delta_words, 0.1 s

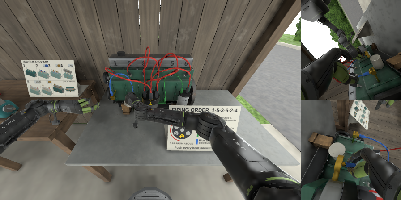R -99 443 521, 23 41 88, -94 -14 31, 0, tips 13 41 122, 25 57 125, 5 50 123, -10 43 56, -22 41 51. L -326 388 420, 56 18 81, -82 1 57, 68, tips 15 -5 124, 24 -88 125, 7 -88 125, -10 -40 66, -22 -39 59. Base. Head 0 41. Camera 677, 0 66 75, 100 0 0

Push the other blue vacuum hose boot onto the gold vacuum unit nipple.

R near 1 tipaway 0t503510497i497492497m500499499r500500502l500500501 L right 0t500500500i500500500m500500500r500500499l500500499 B500500500
